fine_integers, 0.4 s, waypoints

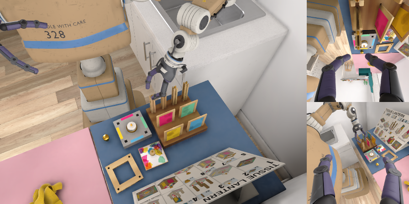R 273 -68 428, 8 82 -56, 94 -25 -24, 126, tips 0 -74 146, 0 74 147. L 339 239 184, 10 -52 -85, 98 20 0, 36, tips 0 27 146, 0 -26 146. Base. Camera 800 174 872, -51 8 -85, 22 98 -4
27333,-6773,42844,-18874,-12783,-7620,12610,0,-7439,14612,0,7362,14675,33897,23937,18395,16869,20614,-4901,3619,0,2658,14588,0,-2622,14648,0,0,0

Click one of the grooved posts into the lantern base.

27292,-6793,42856,-18866,-12789,-7636,12610,0,-7436,14613,0,7360,14675,33941,24132,18195,16852,20643,-4890,3613,0,2585,14587,0,-2613,14653,22,24,0
